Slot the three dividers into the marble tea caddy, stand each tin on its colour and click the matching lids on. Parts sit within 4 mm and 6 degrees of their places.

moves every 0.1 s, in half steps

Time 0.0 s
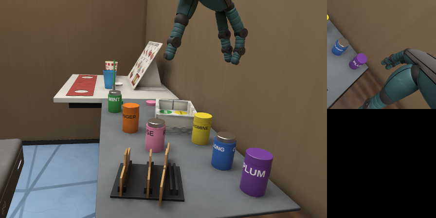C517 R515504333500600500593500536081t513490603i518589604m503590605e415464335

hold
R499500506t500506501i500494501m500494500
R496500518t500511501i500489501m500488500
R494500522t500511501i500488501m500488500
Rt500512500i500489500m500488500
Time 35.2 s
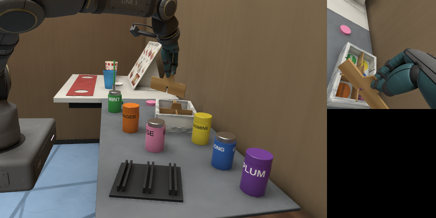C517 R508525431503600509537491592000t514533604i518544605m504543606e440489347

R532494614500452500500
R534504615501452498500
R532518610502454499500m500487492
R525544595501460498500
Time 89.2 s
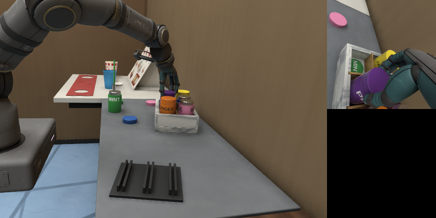C517 R508547452499600499559501581046t513508605i518567605m503567606e448487367

Rt500499500i500501500m500501500
Rt500499500i500502500m500502500
Rt500498500i500502500m500503500
R501500498t500496500i500506500m500506500
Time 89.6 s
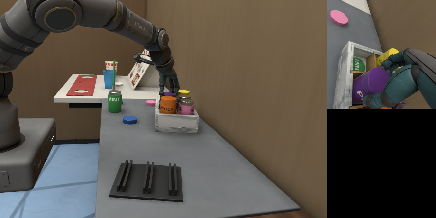C517 R508548452499600499559501581051t513506605i518569605m503570606e449487367

hold
R501496498t500499500
R500482500
R498464501500498500500i500501500
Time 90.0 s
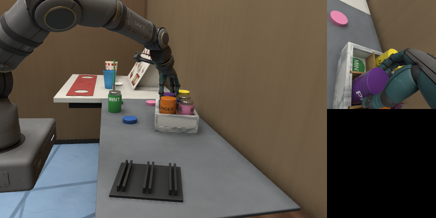C517 R508547452500600499559501581058t513504605i518574605m503574606e449487367

R484442506500494500500
R464430514500488500500
R434436524500482500500e479480494
R412452536500478500500e477478493
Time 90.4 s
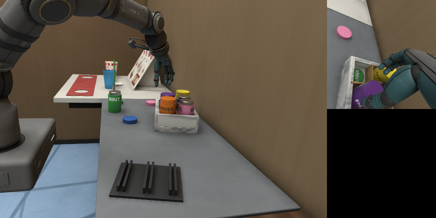C517 R501536455500600499552501585057t513504605i518574605m503574606e446484367

R396472542500476500500e476478495
R389486544500476500500e477478499
R387500543500476500500
R386506545500476500500
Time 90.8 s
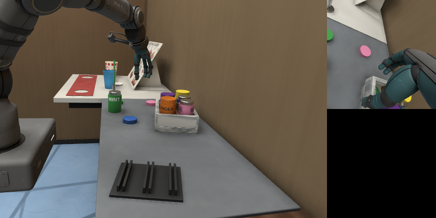C517 R481534462501600499539501592057t513504605i518574605m503574606e442480366

R388514546502476501500
R391520544501476502500
R401532539501478502500
R414542535500480500500
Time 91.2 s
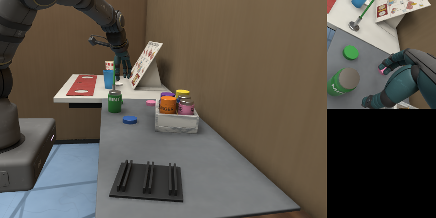C517 R463538470500600500526500596057t513504605i518574605m503574606e439477369

R443548522500488500500
R469544512
R489530501
hold
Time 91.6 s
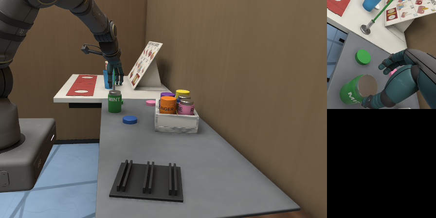C517 R457545472500600500523500597057t513504605i518575605m503574606e438476372

hold
hold
R502510501
R504522501
R504530501
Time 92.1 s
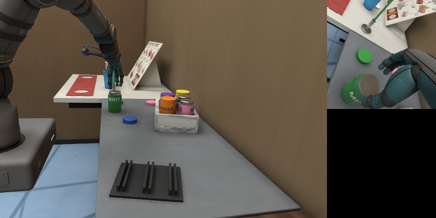C517 R457547472500600500522500597057t513504605i518575605m503574606e439476373

R502532499501500502500t500502500i500498500m500497500
R501526498t500505500i500496500m500495500
R500520500i500496500
Rt500504500i500495500m500495500
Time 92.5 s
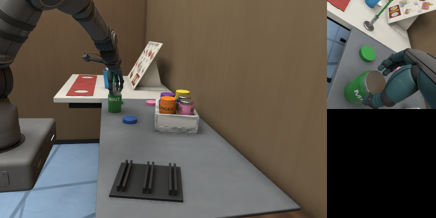C517 R457552472499600500523500597050t513508605i518571605m503570606e440477374

R500504500t500504500i500496500m500495500
Rt500504500i500495500m500495500
Rt500504500i500495500m500494500
Rt500504500i500495500m500494500
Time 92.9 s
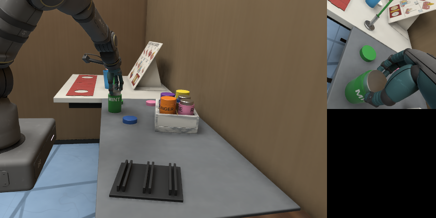C517 R457552473499600500522500597042t513511605i518566606m503565606e440477375

Rt500499500i500495500m500500499
Rt500503500i500498500m501498499
R502496499t500512499i500494499m501496499
R505480497t501519497i499490498m500493499
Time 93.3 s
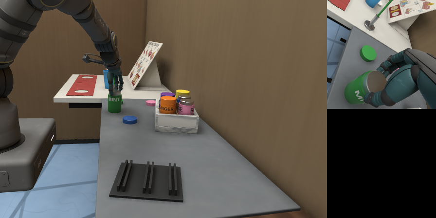C517 R457552473499600500522500597040t513511605i518563606m504564605e440477375

R513460498500504500500e500502485
R535436494500510500500t501513498i500493499m500495499
R563422492500518500500
R587420489500524500500t501515497i500491498m501494498
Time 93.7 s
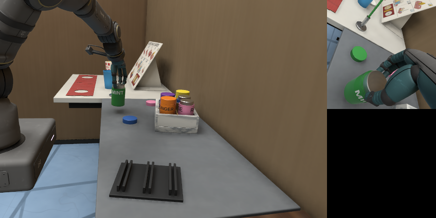C517 R462543472499600500527500596038t513512605i518563606m503563606e440477372

R604424488500526500500t501517497i499490498m500493498
R613434484500526500500t501519497i499489498
R618440483500526500500m500493498
R620446484500528500500e525520520
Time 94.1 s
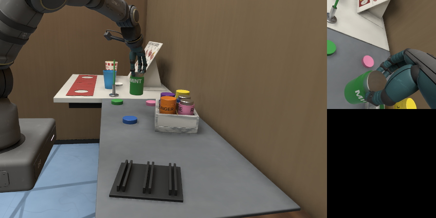C517 R481531470499600500542500591038t513513605i518563605m503563605e442479373

R620450484500528500500t501519496
R615458485501524498500
R607468486501520498500
R578486490501514498500
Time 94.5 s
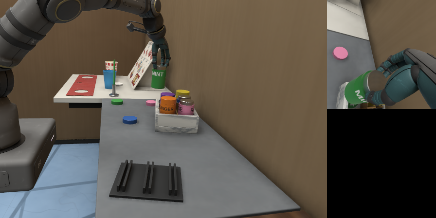C517 R501524467499600500555500584038t513513605i518563605m503563605e447483378

R550504492
R525510495
hold
hold
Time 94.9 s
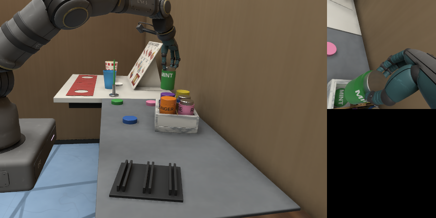C517 R508525466499600500558500582038t513513605i518563606m503563605e449486380

hold
hold
hold
R498516499501500498500
R496536501
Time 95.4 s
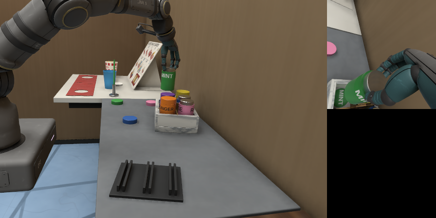C517 R508526467500600500558500582038t513513605i518563606m503563605e449485380

R496568499499500498500
R499588498
R501592498e515518492
R501582498t501514497i499491498m501494498
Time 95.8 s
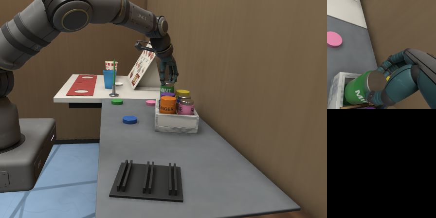C517 R507541467501600500558500582038t513513605i518563605m503563605e450487379

R500560500t500505500i500497500m500498500
R500538500t500499500i500501500m500501500
R498518499t500499500i500502500m500502500
Rt500499500i500502500m500502500
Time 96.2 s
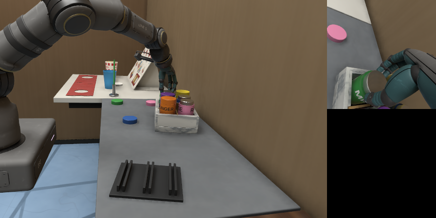C517 R507547467501600500558500582042t513511605i518565606m503565606e452489379

Rt500498500i500502500m500502500
Rt500495500i500506500m500506500
Rt500496500
Rt500498500
R500496500t500499500i500503500m500503500
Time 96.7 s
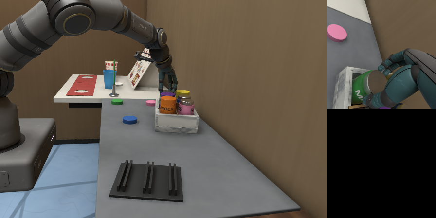C517 R507547466501600500558500582052t513507605i518571606m503571605e452489378

R500478500t500494500i500507500m500507500
R495460503502498501500
R477448514502492501500
R454452528500486500500
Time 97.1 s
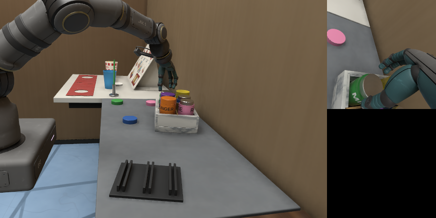C517 R506542467501600501557499582063t513501605i518577606m503577606e451487378

R425476548500478500500
R404506561500472500500
R396528567500470500500e500502521
R392538568499470502500
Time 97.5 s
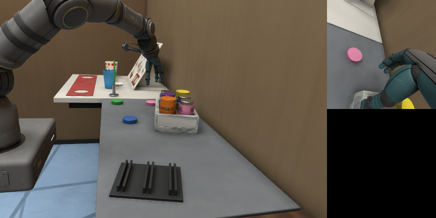C517 R491541477501600500544499590064t513501605i518578606m503578605e449485381

R392542568499470502500
R392544568499468502500
R392544568500468500500
R394544568502468501500
